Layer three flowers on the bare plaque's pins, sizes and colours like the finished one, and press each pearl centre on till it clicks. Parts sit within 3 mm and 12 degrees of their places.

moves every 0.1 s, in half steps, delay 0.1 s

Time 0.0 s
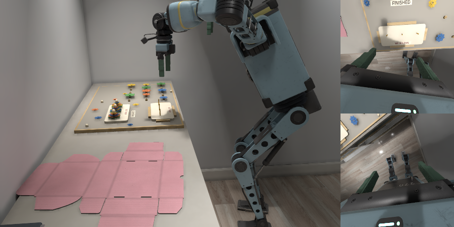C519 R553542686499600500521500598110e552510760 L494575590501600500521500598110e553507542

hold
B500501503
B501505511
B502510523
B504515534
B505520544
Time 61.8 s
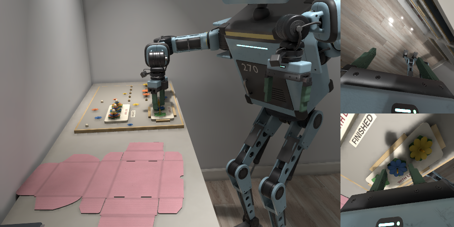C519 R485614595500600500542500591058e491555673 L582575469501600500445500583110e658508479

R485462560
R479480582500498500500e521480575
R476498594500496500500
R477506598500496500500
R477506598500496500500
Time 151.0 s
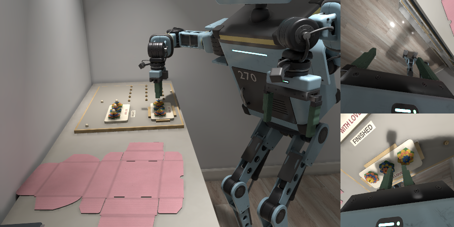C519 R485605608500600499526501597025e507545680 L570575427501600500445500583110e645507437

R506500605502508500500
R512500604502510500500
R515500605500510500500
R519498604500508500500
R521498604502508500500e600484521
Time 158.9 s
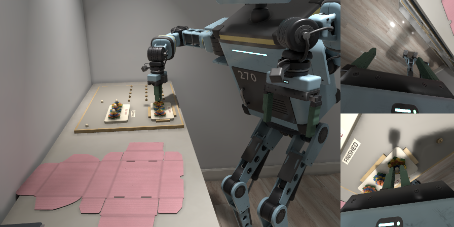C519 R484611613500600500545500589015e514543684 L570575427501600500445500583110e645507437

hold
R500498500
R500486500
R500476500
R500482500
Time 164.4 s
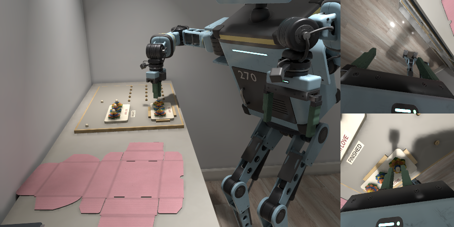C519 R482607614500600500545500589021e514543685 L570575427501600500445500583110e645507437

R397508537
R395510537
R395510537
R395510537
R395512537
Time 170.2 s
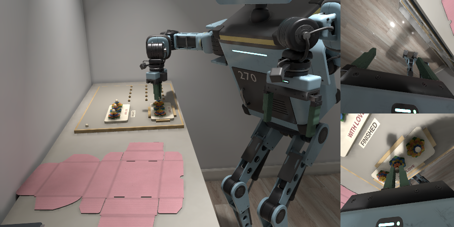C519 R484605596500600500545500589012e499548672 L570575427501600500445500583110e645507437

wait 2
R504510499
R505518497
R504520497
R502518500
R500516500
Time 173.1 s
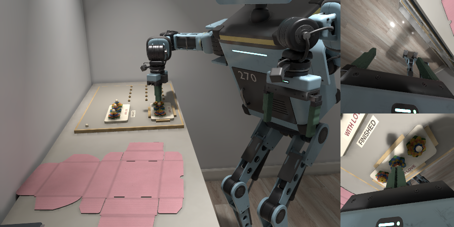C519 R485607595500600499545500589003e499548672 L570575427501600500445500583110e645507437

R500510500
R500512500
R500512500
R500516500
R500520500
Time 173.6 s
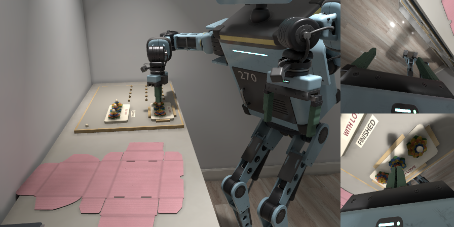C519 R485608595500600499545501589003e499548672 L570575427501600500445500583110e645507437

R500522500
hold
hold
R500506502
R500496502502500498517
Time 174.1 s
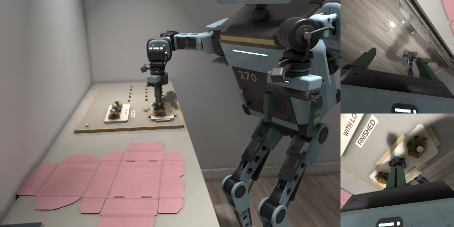C519 R485608595500600500545501589004e499549672 L570575427501600500445500583110e645507437

R500494500
hold
hold
hold
R500512500
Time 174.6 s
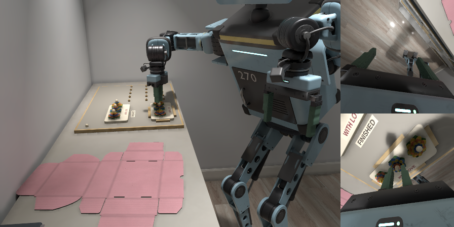C519 R485608595501600500545500589021e498549672 L570575427501600500445500583110e645507437

R500524500500500500479
R500518500
R500506500
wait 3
R500504500
R500502500
hold
hold
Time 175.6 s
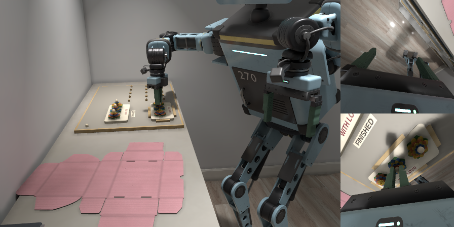C519 R485610595501600500545500589012e498549671 L570575427501600500445500583110e645507437

R500504500
R500506500500500500510
hold
hold
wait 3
R500480500
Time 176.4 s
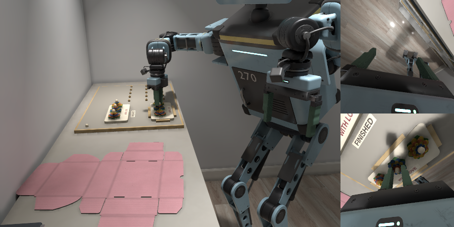C519 R485611595501600500545500589022e498549671 L570575427501600500445500583110e645507437

R500462500
R500458500
R500464500
R500478500
hold
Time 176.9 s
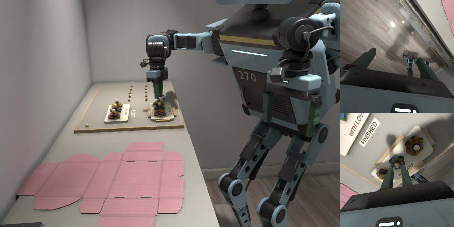C519 R485602595500600500545500589022e499548672 L570575427501600500445500583110e645507437

hold
hold
B501498500
B502493500
B504485500
B506477500
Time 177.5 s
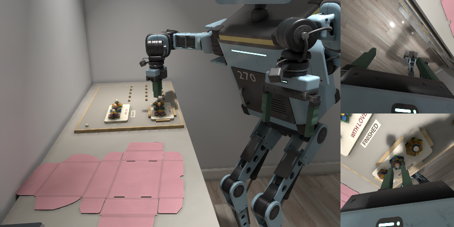C519 R483602596500600500545500589022e497548672 L569575428501600500445500583110e644507437

B507472500
B508469500
B508469500
B508470501
B507474501
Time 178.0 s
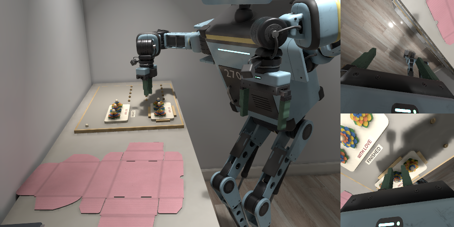C519 R471602607501600500545500589022e486548683 L556575439501600500445500583110e633507448

B505480500
B503487500
hold
hold
hold
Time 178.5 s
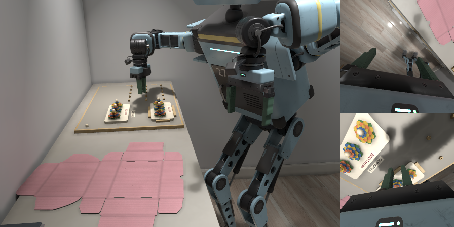C519 R465602613501600500545500589022e479548689 L550574445501600500444500583110e626507454

hold
hold
hold
hold
hold
R482500483
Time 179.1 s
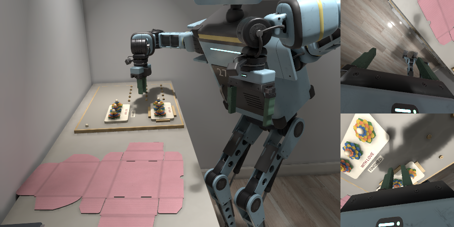C519 R465602612501600500545500589022e479548689 L551575445501600500444500583110e626507454

R464500462500500500503
R445502439
R430502426
R425500419
R425500419e455508415
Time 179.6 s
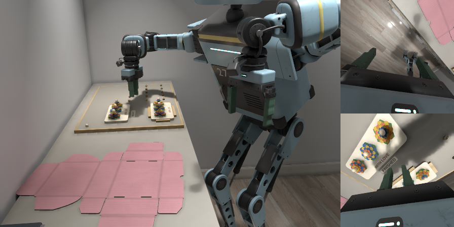C519 R454602601501600500545499589025e469551677 L551575445501600500444500583110e626507454

R425500419498500500500e460502412
R423500419
R423502419
R423502419
R423504419
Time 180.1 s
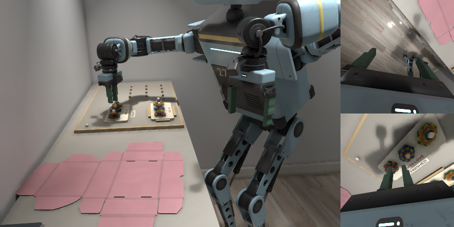C519 R434602579501600500545499589025e459553652 L551575445501600500444500583110e626507454

R425508419
R430524426
R440540436
R461546459
R480542482
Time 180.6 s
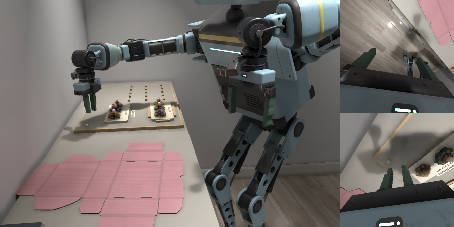C519 R416606560501600501545499589025e457554623 L551575444501600500444500583110e626507454

R491526496
R498508500498500500500
R500500500
hold
hold
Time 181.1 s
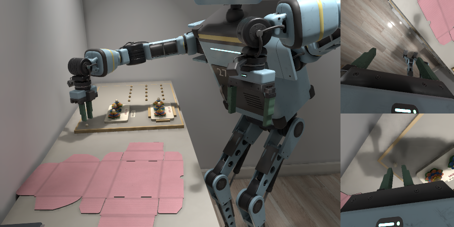C519 R412613556501600500545500589025e458556618 L551575445501600500444500583110e626507454

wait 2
R495512497
R491524496
R493530495
R498528498
R500522500
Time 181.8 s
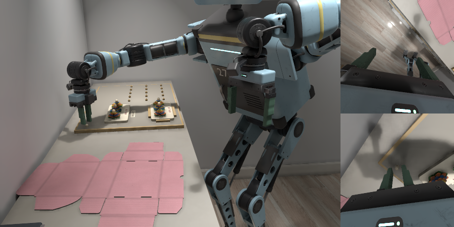C519 R411617555501600500545500590025e459558616 L551575445501600500444500583110e626507454

R500514500
hold
hold
R500500500500500500475
hold
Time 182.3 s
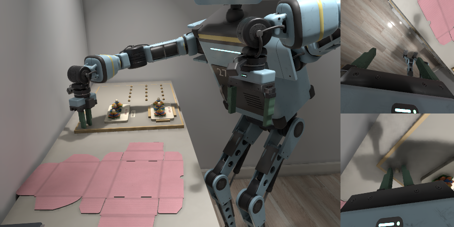C519 R411620555501600500545500590025e459559616 L551575445501600500444500583110e626507454

hold
hold
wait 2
R500484500
R504466501
R518446507
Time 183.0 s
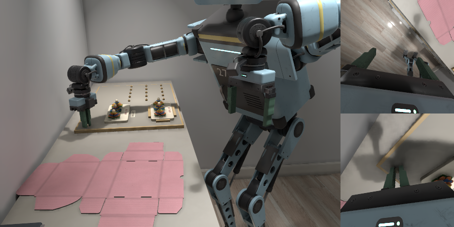C519 R411619555501600500545500590012e459559616 L551575445501600500444500583110e626507454

R537436513
R563446520
R585464526
R596482530502500500500
R598492530
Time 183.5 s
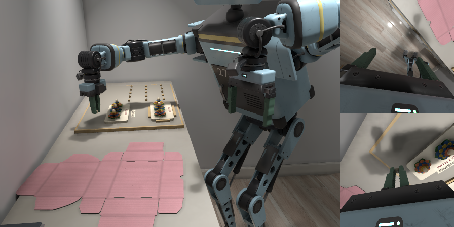C519 R424606559500600499545501589012e457555630 L551575445501600500444500583110e626507454

R600498529e503498555
R602500529
R600500531
R600500531
R600502529
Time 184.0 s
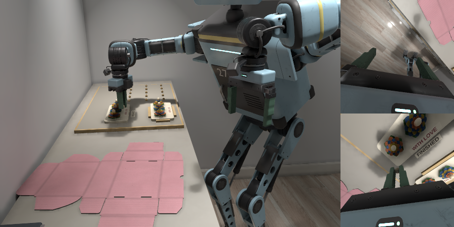C519 R451605567500600500545500589012e458555645 L551575445501600500444500583110e626508454

R599502527
R595500528
R589500525
R567502519502500500500
R545502513e500496498
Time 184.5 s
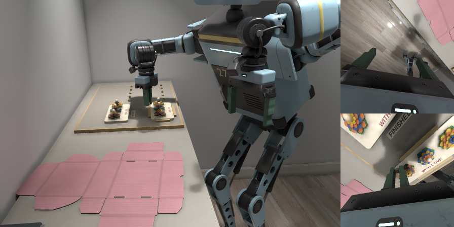C519 R477605575500600500545500589012e459556651 L551575445501600500444500583110e626508454

R524500506
hold
hold
hold
hold
hold
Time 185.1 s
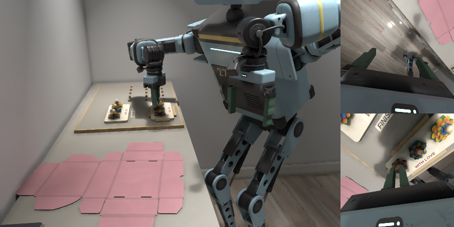C519 R483605577500600500545499589012e459556650 L551575445501600500444500583110e626507454

hold
R512506500
R522512500
R520516500
R510516500
R504516499
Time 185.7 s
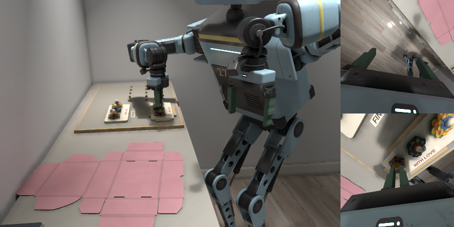C519 R486607577500600500545500589012e459557649 L551575445501600500444500583110e626507454

R502514500
R500514500
R500512500
R500508500
hold
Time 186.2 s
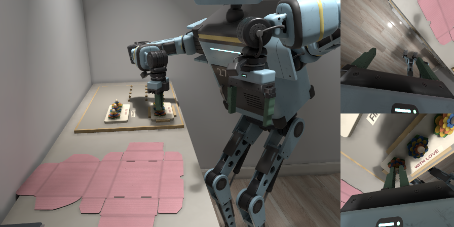C519 R487611577500600500545500589012e459559649 L551575445501600500444500583110e626507454

hold
R500500500500500500510
R500500500500500500509
hold
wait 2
R500492500
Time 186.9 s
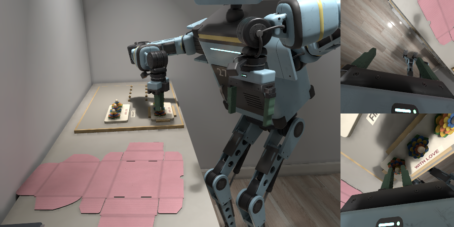C519 R487611577500600500545500589021e459560649 L551575445501600500444500583110e626507454

R500484500
R500482500
R500486500
R500490500
hold
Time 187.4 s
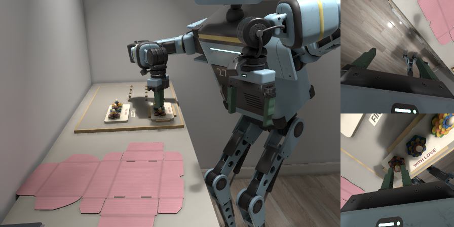C519 R487608577500600500545500589021e459558649 L551575445501600500444500583110e626507454

hold
R500502500500500500486
hold
hold
hold
